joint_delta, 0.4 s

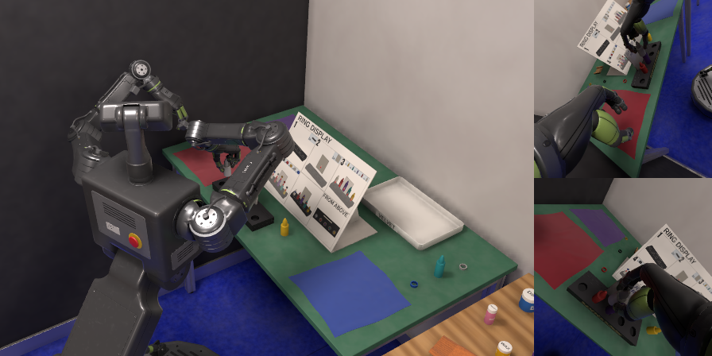R joints 110 1 -103 101 -112 89 -68, 455 70 159, 8 -3 -100, 98 -19 8, 22, tips 15 28 125, 24 65 126, 7 64 125, -10 40 64, -22 39 58. L joints 63 56 -29 84 97 -100 -42, 485 341 207, -2 0 -100, -39 92 0, 36, tips 14 -22 124, 21 -72 125, 4 -73 125, -10 -38 59, -21 -38 54. Torso joints 358. Base. Camera -847 -1016 1347, 66 47 -59, 58 -81 1

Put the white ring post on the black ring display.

R405441549370416507399498t500502500i500499499m500500500r500500500l500500500 L498500500501500501500499t500501500i500500500m500500500r500500500l500500500 T501 B500500500
